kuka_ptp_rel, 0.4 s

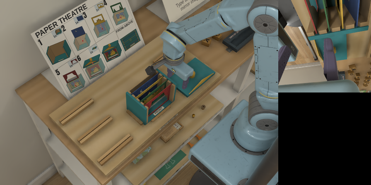R joints -34 10 -17 130 -8 47 92, 384 110 161, 1 0 -100, 100 0 1, 60. Torso joints 519. Camera -93 724 1156, 41 -39 -82, -69 -72 0

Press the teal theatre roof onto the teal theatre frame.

PTP_REL {A1 12.44, A2 4.32, A3 -3.10, A4 1.78, A5 5.47, A6 -6.10, A7 -16.94}
